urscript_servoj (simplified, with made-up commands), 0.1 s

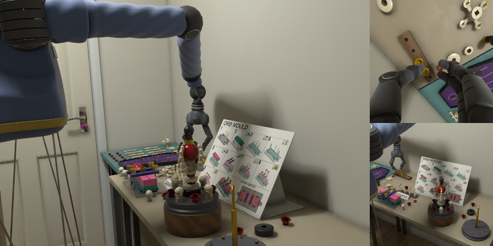R joints 93 -11 -123 65 -59 19 26, 794 257 103, -5 3 -100, -81 58 5, 31, tips 0 -28 177, 15 26 178, -15 26 178. Torso joints 837. Base. Camera 53 -1442 505, 37 92 -15, 92 -38 -5
servoj([1.6277, -0.1970, -2.1460, 1.1376, -1.0305, 0.3314, 0.4478])
rq_move(203)
set_thumb([0.000, -0.028, 0.177])
set_index([0.015, 0.026, 0.178])
set_middle([-0.015, 0.026, 0.178])
set_torso([0.837])
set_base([0.000, 0.000, 0.0000])

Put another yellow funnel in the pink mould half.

servoj([1.5870, -0.2453, -2.1299, 0.9908, -1.0821, 0.3493, 0.2807])
set_torso([0.836])
